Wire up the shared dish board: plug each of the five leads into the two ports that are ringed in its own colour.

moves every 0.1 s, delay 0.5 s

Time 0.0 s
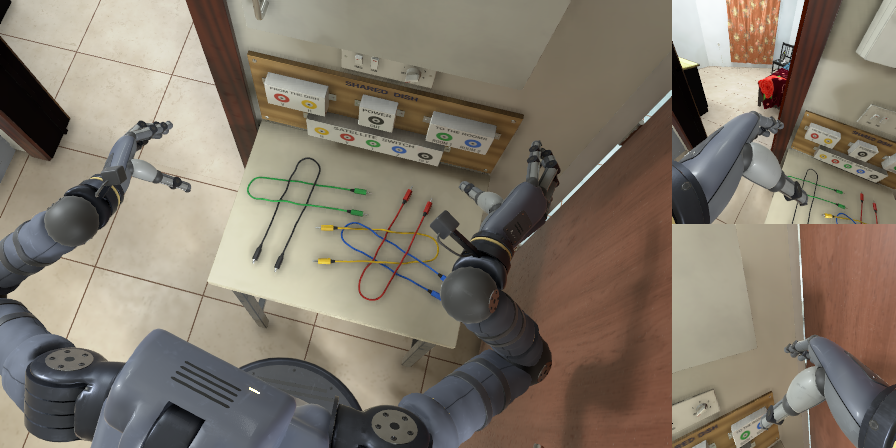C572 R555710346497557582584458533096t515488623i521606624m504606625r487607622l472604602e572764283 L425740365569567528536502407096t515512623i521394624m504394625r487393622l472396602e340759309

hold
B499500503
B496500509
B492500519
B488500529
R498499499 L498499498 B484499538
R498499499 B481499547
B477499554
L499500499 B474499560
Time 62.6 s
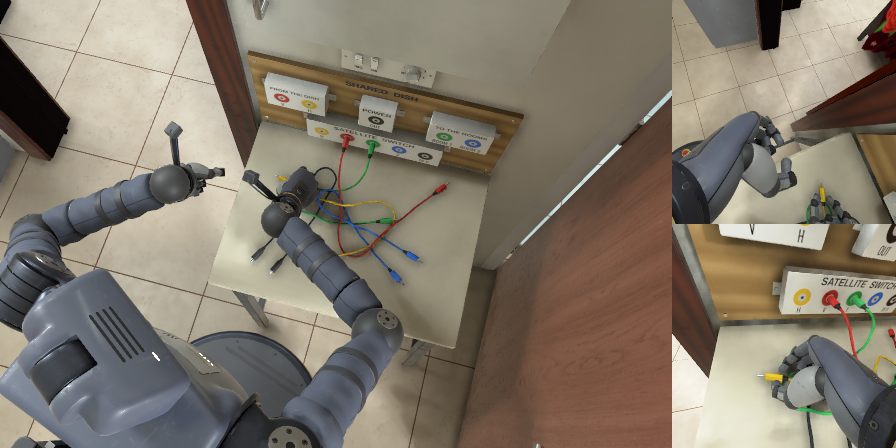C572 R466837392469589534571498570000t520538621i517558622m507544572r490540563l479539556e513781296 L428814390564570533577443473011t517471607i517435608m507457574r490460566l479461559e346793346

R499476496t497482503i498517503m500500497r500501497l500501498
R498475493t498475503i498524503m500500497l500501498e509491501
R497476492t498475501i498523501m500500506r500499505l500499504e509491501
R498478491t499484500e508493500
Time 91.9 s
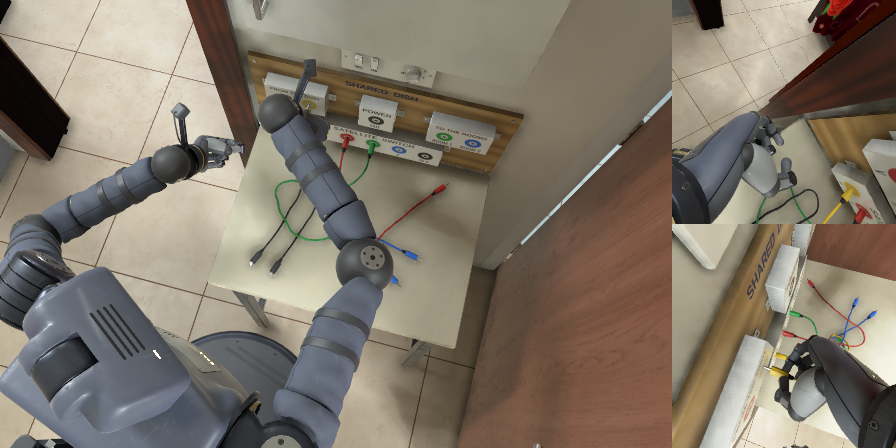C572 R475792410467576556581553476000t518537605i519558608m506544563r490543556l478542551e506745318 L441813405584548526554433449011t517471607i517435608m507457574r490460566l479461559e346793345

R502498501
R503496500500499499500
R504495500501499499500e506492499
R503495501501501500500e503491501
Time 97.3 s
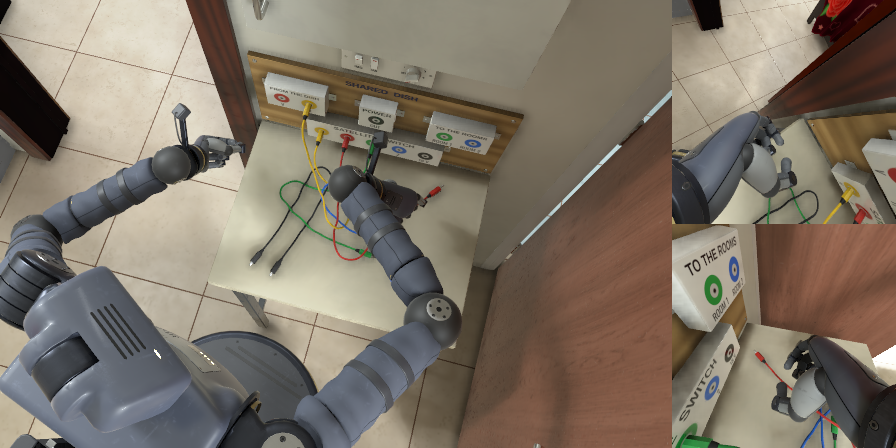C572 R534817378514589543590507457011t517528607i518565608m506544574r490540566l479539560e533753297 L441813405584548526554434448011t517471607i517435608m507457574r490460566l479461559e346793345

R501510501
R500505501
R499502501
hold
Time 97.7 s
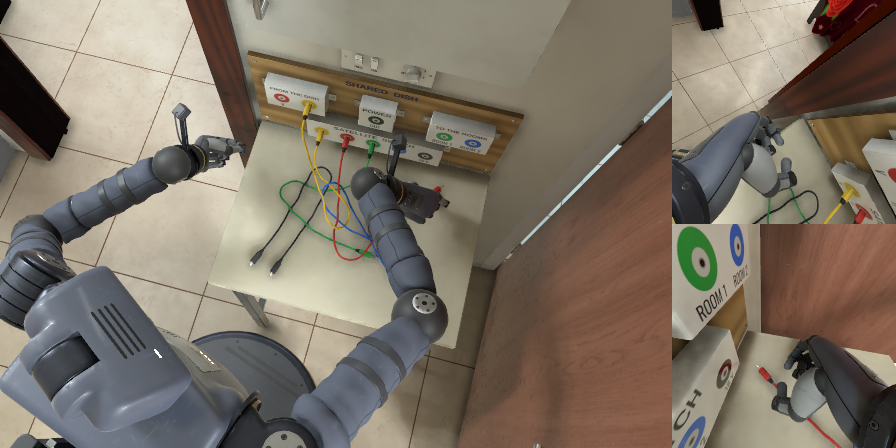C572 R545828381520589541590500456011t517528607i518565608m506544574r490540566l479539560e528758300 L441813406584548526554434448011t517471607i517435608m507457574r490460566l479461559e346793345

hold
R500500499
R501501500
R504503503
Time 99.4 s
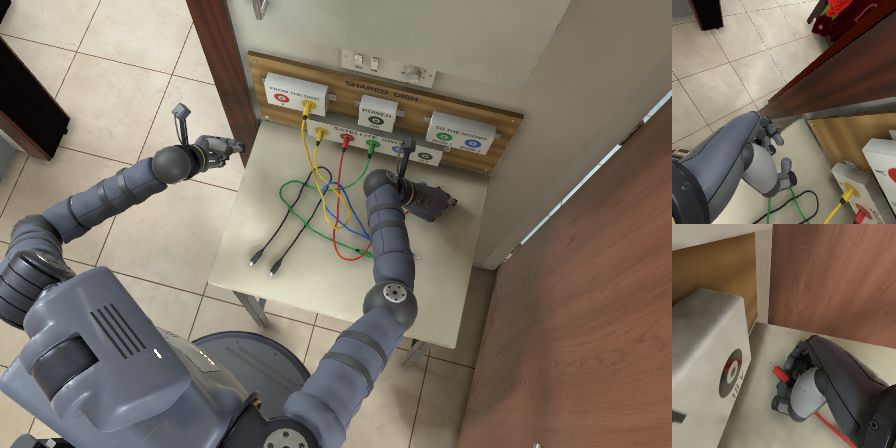C572 R551841387519589541591500458011t517528607i518565608m506544574r490540566l479539560e517765305 L441813405584548526554434448011t517471607i517435608m507457574r490460566l479461559e346793345

hold
R499500500
Rt501500500
hold
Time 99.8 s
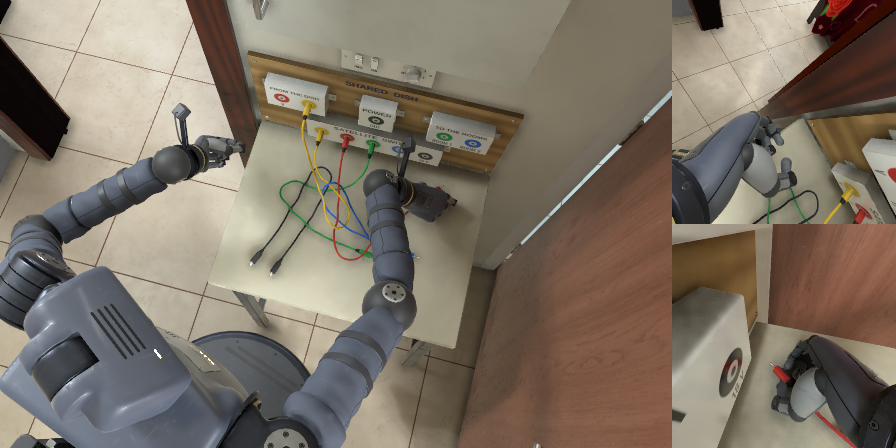C572 R551841387519589541591500458011t517529607i518565608m506544574r490540566l479539560e517765305 L441813405584548526554434448011t517471607i517435608m507457574r490460566l479461559e346793345

hold
Rt500504500i501496500
Rt500505500i501495500
Ri501495500
Ri500495500
Rt500500499i500499500
Rt501509494i502489493m500500499r500500499l500501499
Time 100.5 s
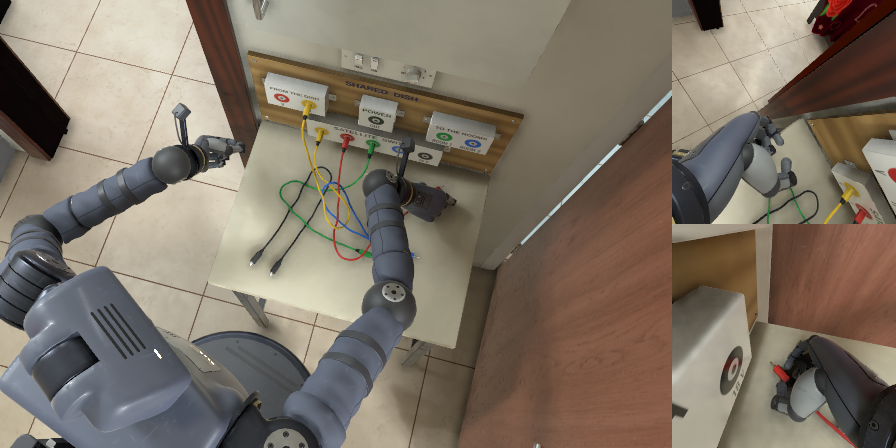C572 R551841387519589541591500458010t518529607i518564608m506544574r490540566l479539560e517765305 L441813405584548526554434448011t517471607i517435608m507457574r490460566l479461559e346793345

Rt503521486i505480485m500500497r500500497l500500497
Rt504528480i506475478
Rt504526482i506476480m500500497r500500497l501500497
Rt504527482i506474480m500500497r500500497
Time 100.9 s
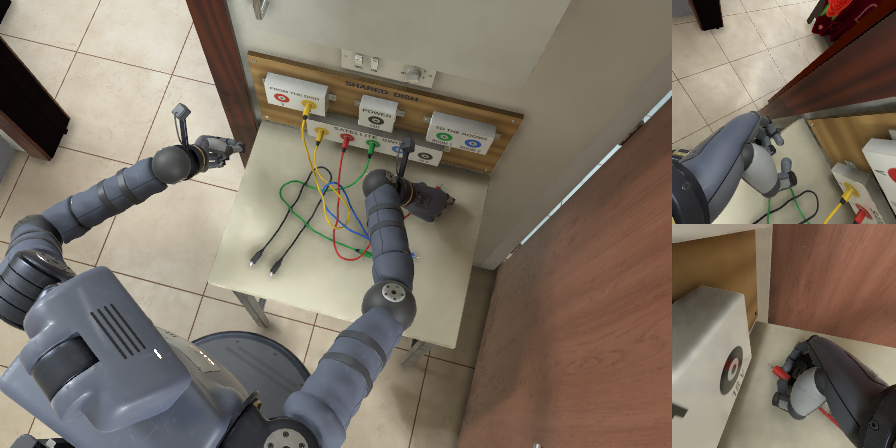C572 R551841387519589541591500458004t518533607i518559608m506544574r490540566l479539560e517765305 L441813405584548526554434448011t517471607i517435608m507457574r490460566l479461559e346793345

Rm500500497r500500497l501501498
Rm500500497r500500497l500500498
Rt504526481i506473478m500500497r500500497l500500498
hold
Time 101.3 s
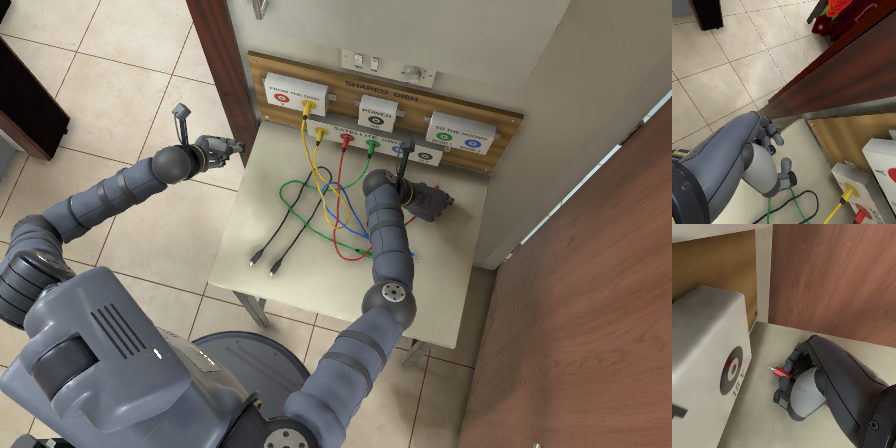C572 R551841387519589541591500458000t518537604i519557606m506544571r490540563l479539557e517765305 L441813405584548526554434448011t517471607i517435608m507457574r490460566l479461559e346793345

Ri507473478m500500497r500501498l500501498
hold
hold
Rm500501498r499501499l500501499
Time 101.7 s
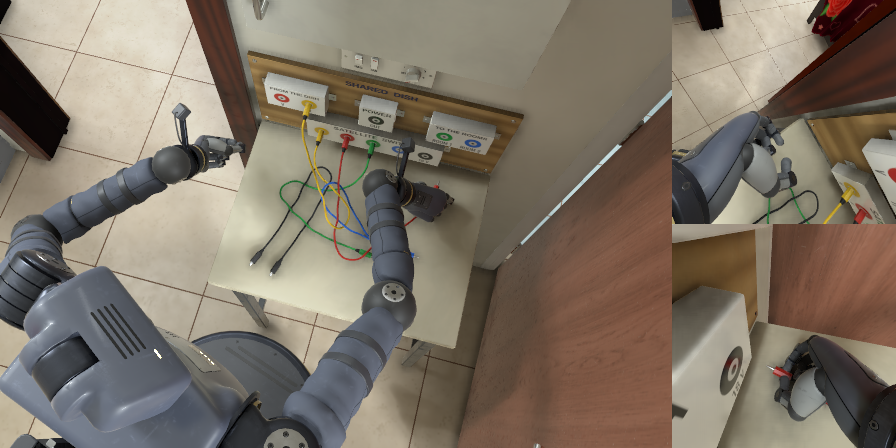C572 R551841387519589541591500458000t518538605i519557607m507544567r490540559l479539554e517765305 L441813405584548526554434448011t517471607i517435608m507457574r490460566l479461559e346793345

hold
R499495497
R497487492r500501499l500501499e519489491
R492477487501498502500e532483484
R485469483502497505500e538480476
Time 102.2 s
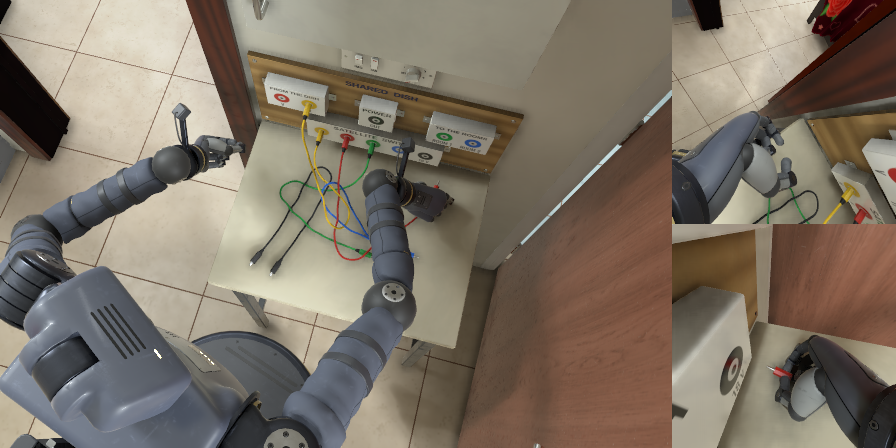C572 R551841387519589541591500458000t517538605i519557607m507544564r490541557l479541552e517765305 L441813405584548526554434448011t517471607i517435608m507457574r490460566l479461559e346793345

R475466483503497508500e533482477
R464467487503496509500e524485482
R457471491503496509500e515489488
R454475494503496509500e509492493
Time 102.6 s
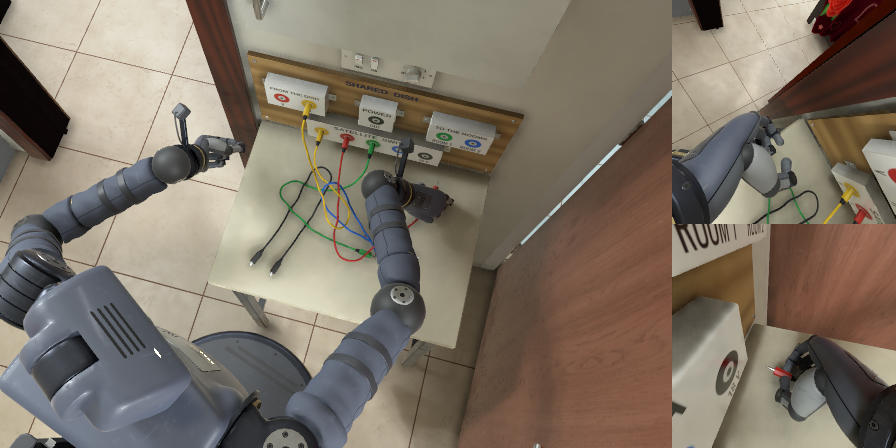C572 R549836384518589542591501459000t517538605i519557607m507545563r490542556l478542551e524761301 L441813406584548526554434448011t517471607i517435608m507457574r490460566l479461559e346793345

R452476496504495510500e505494497
R452478496504495510500e503496498
R452477496503496510500e500497501
R452478496503496510500e498497504 L500500500
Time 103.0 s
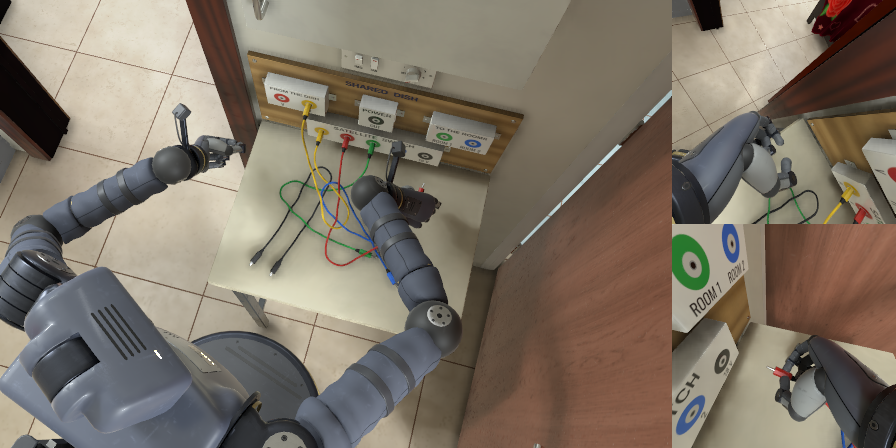C572 R532821378504588547592515465000t517538605i519557607m507545563r490542556l478542551e535755293 L441813405584548526554434448011t517471607i517435608m507457574r490460566l479461559e346793345

R452478496504495509500
R453478496504495509500
R453478496503495509500
R453478497503496509500e492498510
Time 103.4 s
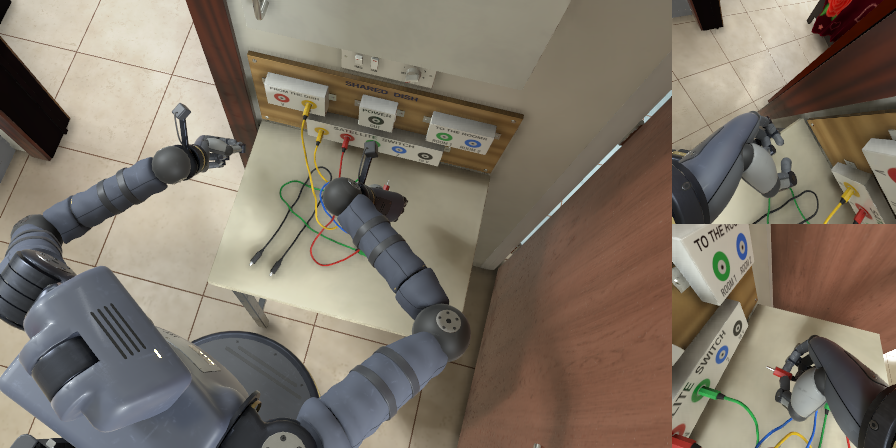C572 R514812376490585551591528471000t517538605i519557607m507545563r490542556l478542551e537753292 L441813405584548526554434448011t517471607i517435608m507457574r490460566l479461559e346793345

R453478500504496510500e489497513
R453477504504495510500
R454477510503495509500
R456477516503496509500
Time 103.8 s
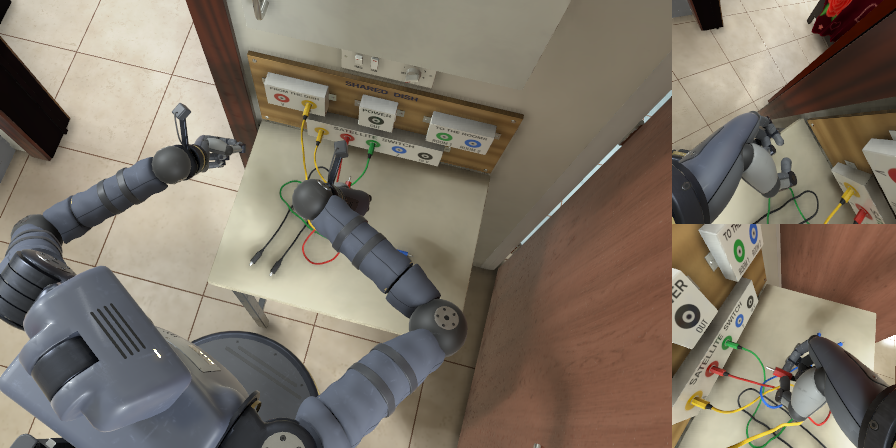C572 R493802375475580554589541479000t516538605i519557607m507545563r490542556l478542551e535753295 L441813405584548526554434448011t517471607i517435608m507457574r490460566l479461559e346793345

R461481525504496509500e479496520
R468485534504495509500e478496519
R480493543504495510500e479501515
R492503548504496510500e482504511
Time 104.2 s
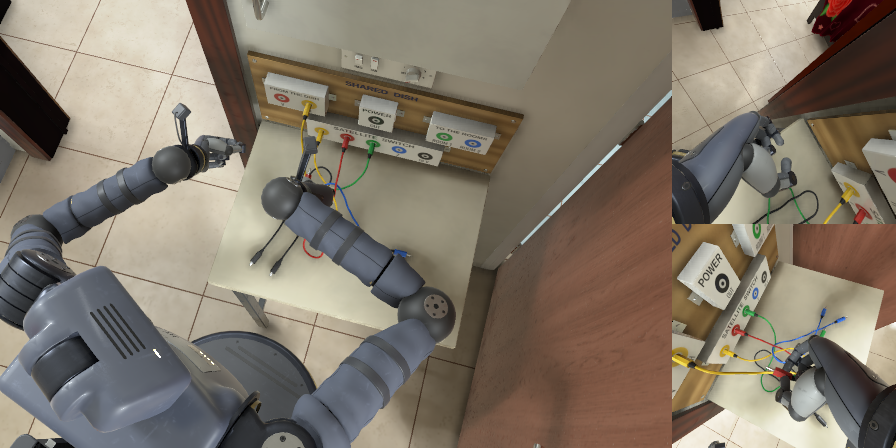C572 R472792376461573557583554487000t516538605i519557607m507545563r490542556l478542551e529752301 L441813405584548526554434448011t517471607i517435608m507457574r490460566l479461559e346793345

R503511546503496508500e485505508
R508512539503497506500e487505506
R509510529502498504500
R507507518t507526481i507473477r500501500
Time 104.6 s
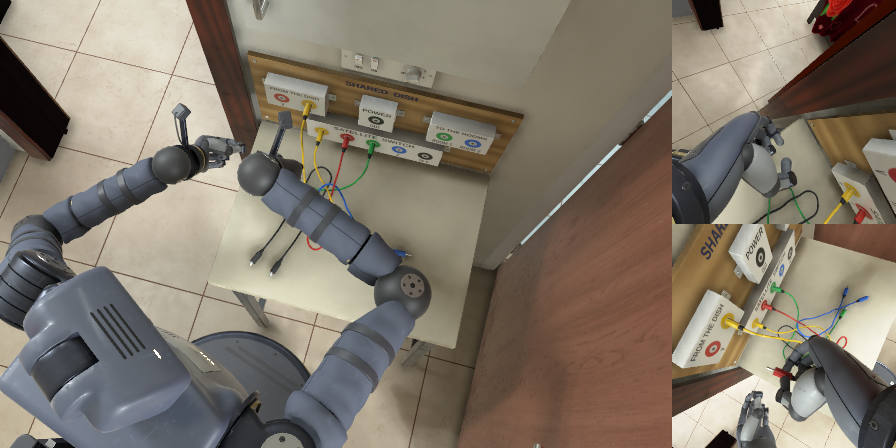C572 R458786390448564557575565495000t516538605i519557607m507545563r490542556l478542551e519751309 L441813406584548526554434448011t517471607i517435608m507457574r490460566l479461559e346793345

R504505510501500501500t506527478i507471477
R503503506
R502502504
hold
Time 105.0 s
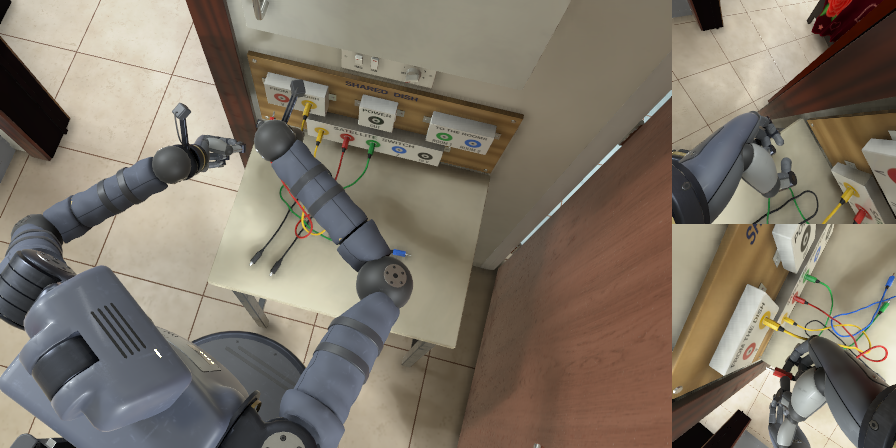C572 R459790407440557556569572501000t516538605i519557607m507545563r490542556l478542551e513753313 L441813406584548526554434448011t517471607i517435608m507457574r490460566l479461559e346793345

R501501502
hold
hold
hold
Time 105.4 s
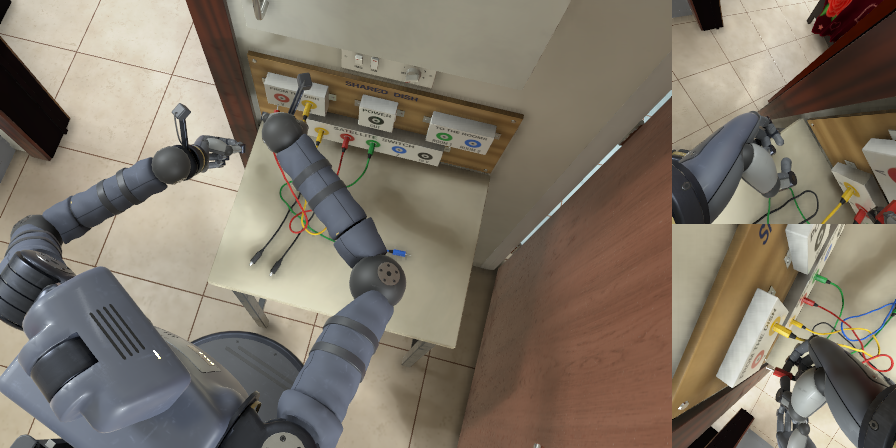C572 R460791410439556557568573501000t516538605i519558607m507545563r490543556l478542551e511753313 L441813405584548526554434448011t517471607i517435608m507457574r490460566l479461559e346793345

hold
hold
hold
hold
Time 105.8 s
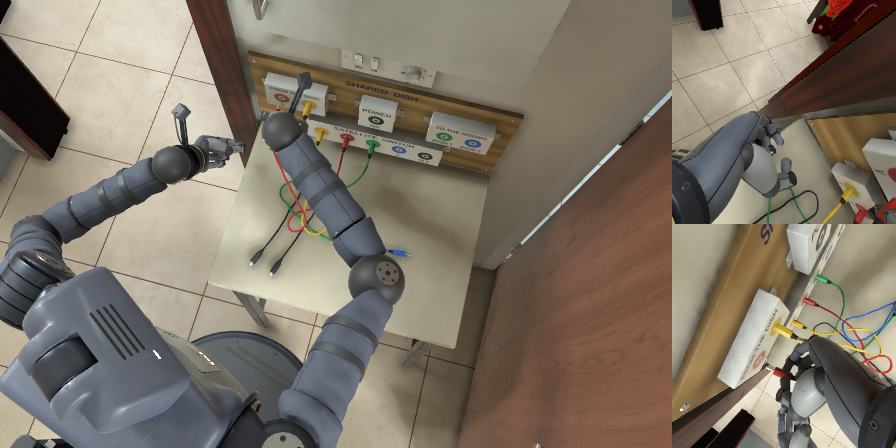C572 R460791411440555557568573501000t516538605i519558607m507545563r490543556l478542551e511753314 L441813405584548526554434448011t517471607i517435608m507457574r490460566l479461559e346793345

R500501500498502500500e500495501
R499501499497505501500e499490504
R499501500495507501500
R498502501494509502500e492488507
R498501502494509502500e491485508
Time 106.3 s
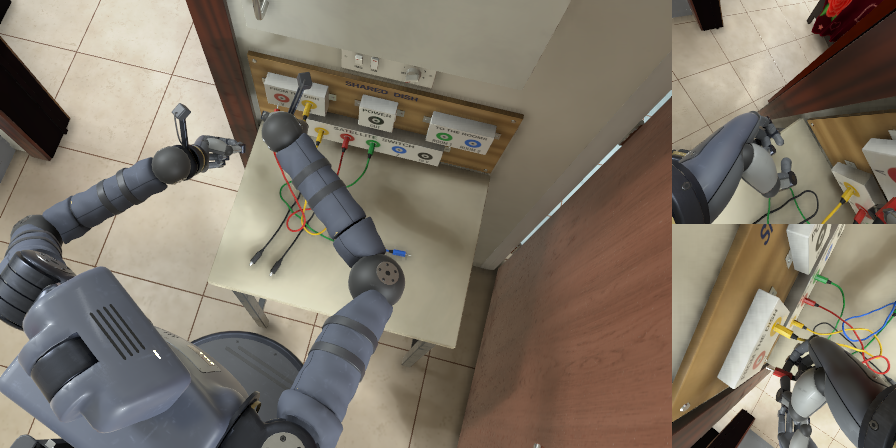C572 R460791411440555557568573501000t516538605i519558607m507545563r490543556l478542551e511753314 L441813405584548526554434448011t517471607i517435608m507457574r490460566l479461559e346793345

R499500503495507501500
R500500503497505501500
R500500503498503501500
hold
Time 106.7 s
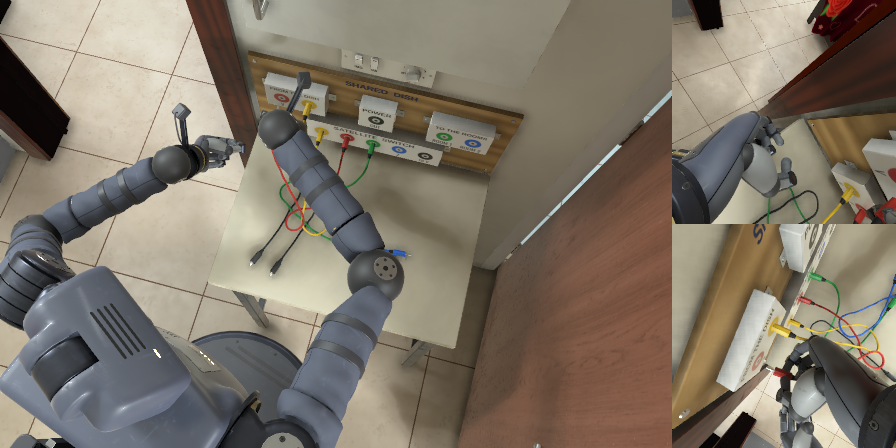C572 R460792411444558559567574492000t516538605i519558607m507545563r490543556l478542551e509749316 L441813406584548526554434448011t517471607i517435608m507457574r490460566l479461559e346793345

R500500501500501500500
R500500500500501500500
hold
hold
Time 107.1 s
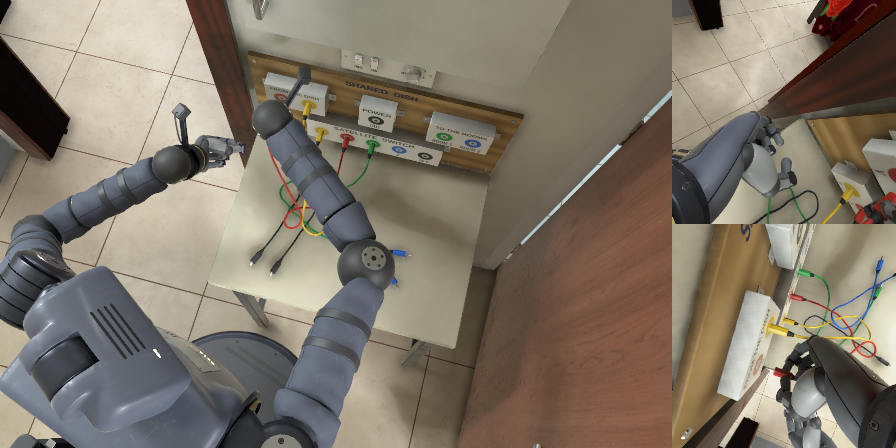C572 R460792412449561561564574481000t516538605i519558607m507545563r490543556l478542551e505746318 L441813406584548526554434448011t517471607i517435608m507457574r490460566l479461559e346793345

hold
hold
hold
R499500501499502500500
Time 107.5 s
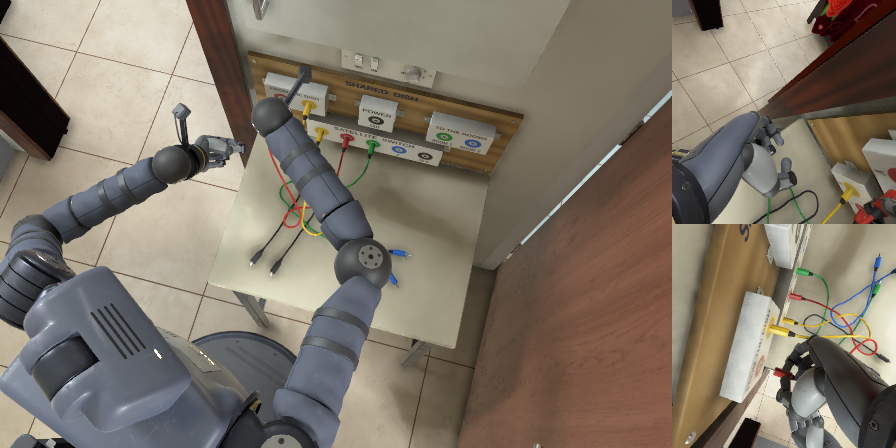C572 R460792413449561561564574479000t516538605i519558607m507545563r490543556l478542551e505746318 L441813406584548526554434448011t517471607i517435608m507457574r490460566l479461559e346793345

R499500503499504500500
R499500505499504500500
R501500506499503500500
R502500506499502501500
R502499505
R501499504
R500499503
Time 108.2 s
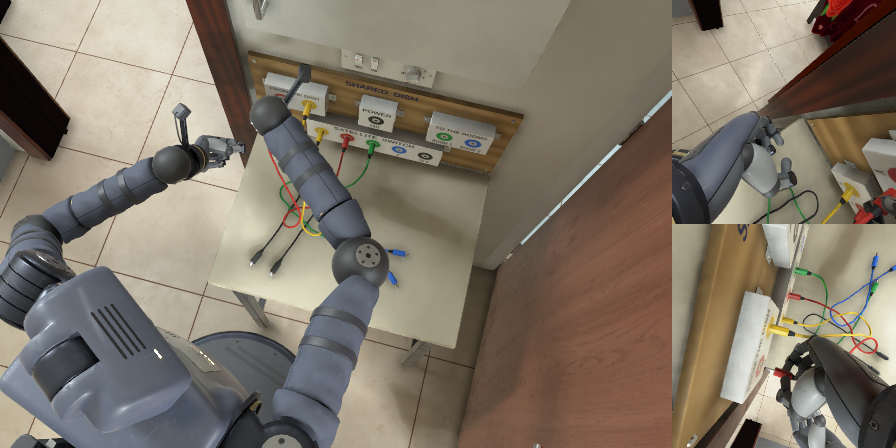C572 R460792414451561562563574476000t516538605i519558607m507545563r490543556l478542551e503746319 L441813406584548526554434448011t517471607i517435608m507457574r490460566l479461559e346793345

hold
R501500502
hold
hold
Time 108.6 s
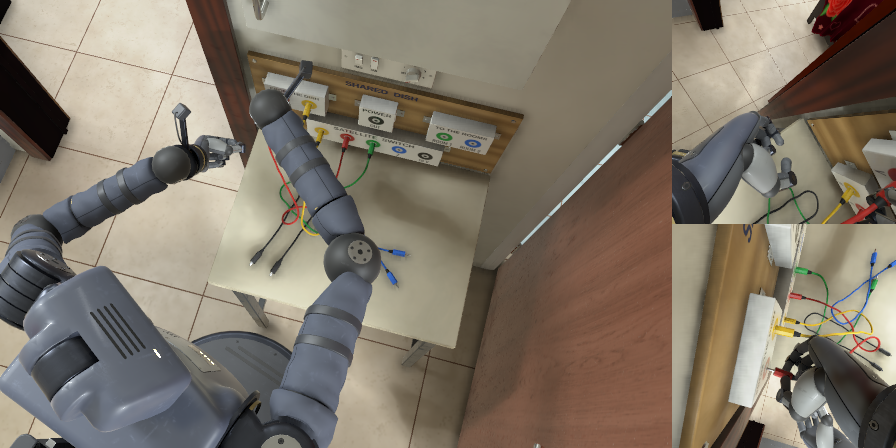C572 R460792416452562562562574474000t515538605i519558607m507545563r490543556l478542551e500745320 L441813406584548526554434448011t517471607i517435608m507457574r490460566l479461559e346793345

hold
hold
R502498501
R504496500501499499500
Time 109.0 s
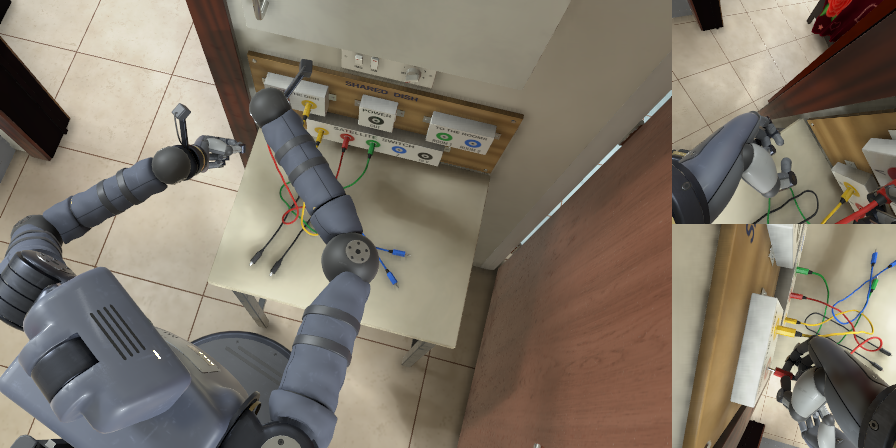C572 R460792416452562563562574474000t515538604i519558607m507545563r490543556l478542551e500745320 L441813405584548526554434448011t517471607i517435608m507457574r490460566l479461559e346793345

R505495500
R505495500
R505495502501502500500
R504496504500504500500t508528478
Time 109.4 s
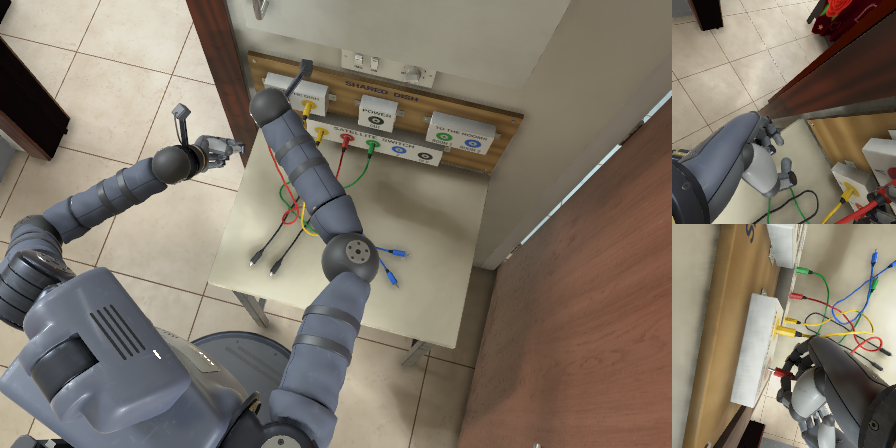C572 R460792416452562563562574474000t515538604i519558607m507545563r490543556l478542551e500745320 L441813405584548526554434448011t517471607i517435608m507457574r490460566l479461559e346793345

R504496506499505499500
R504497508499505499500t508528477i508469475
R503497509499505500500
R504497508498504501500
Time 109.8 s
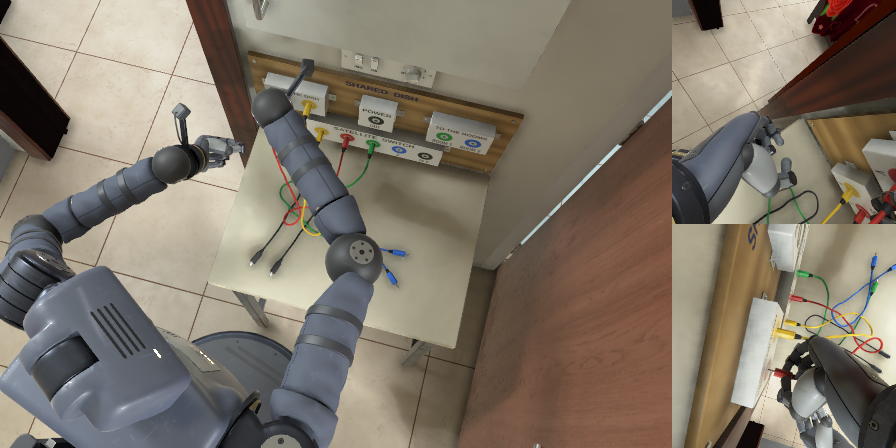C572 R461791416453562563562574474000t515538605i518558607m507545563r490543556l478542551e501745320 L441813406584548526554434448011t517471607i517435608m507457574r490460566l479461559e346793345

R504498510
R505499511500501500500
R505499511
R505499512
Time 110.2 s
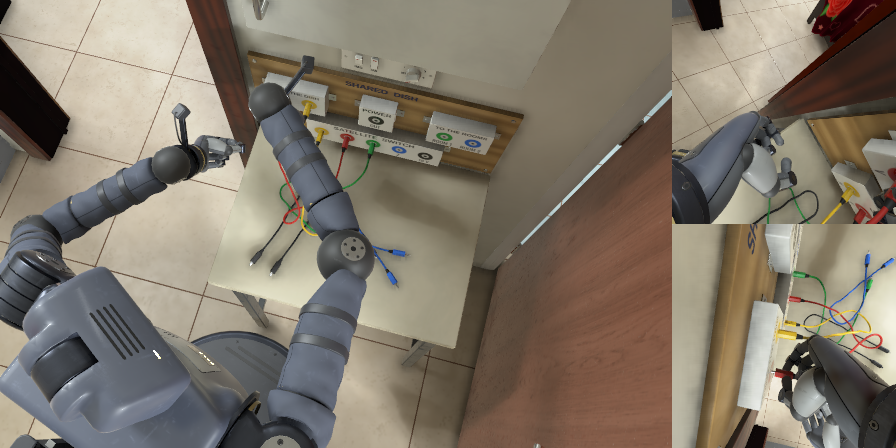C572 R462791417457563564561573468000t513540605i518559608m507545563r490543556l478542551e497744322 L441813405584548526554434448011t517471607i517435608m507457574r490460566l479461559e346793345

R504499511
R504500512
R503500510
R503500507t512525480
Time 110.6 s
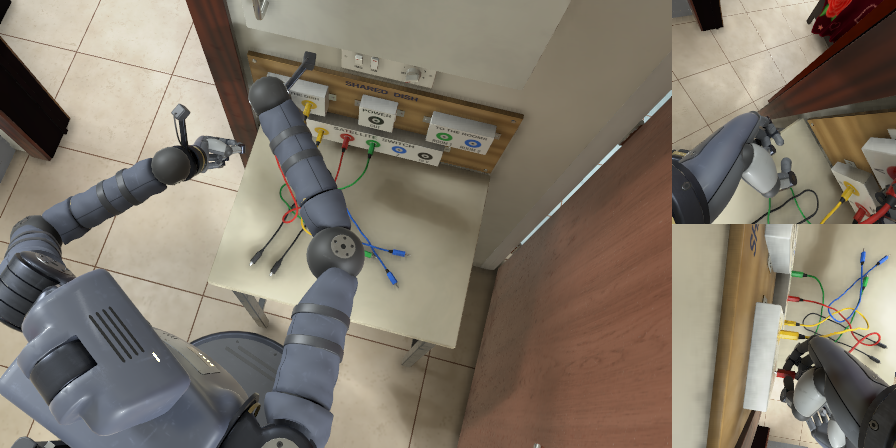C572 R462791419458564564559573466000t511541604i518559608m507545563r490543556l478542551e493743323 L441813405584548526554434448011t517471607i517435608m507457574r490460566l479461559e346793345

R502500504
R502500502e504496501
R501500500
R501500500
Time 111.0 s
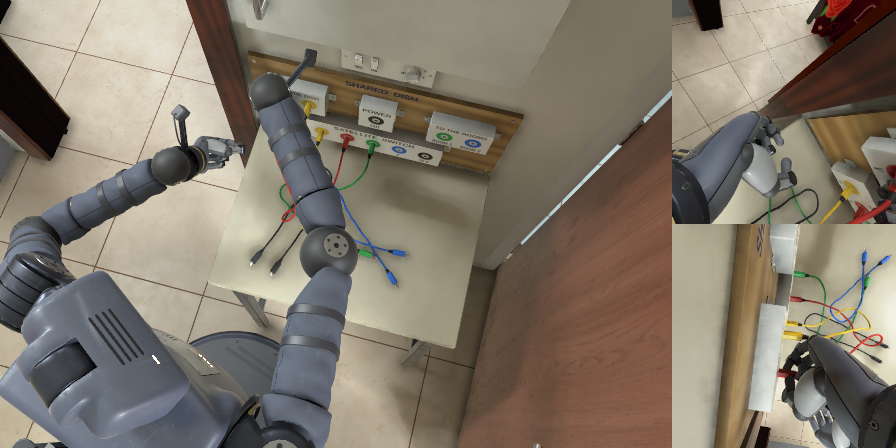C572 R462791420458564564559573466000t510542603i518560608m507545563r490543556l478542551e491742323 L441813405584548526554434448011t517471607i517435608m507457574r490460566l479461559e346793345

hold
hold
Rt511524481i507470477l500500501
Rt509514492i505479487m500499504r500498502l501499503
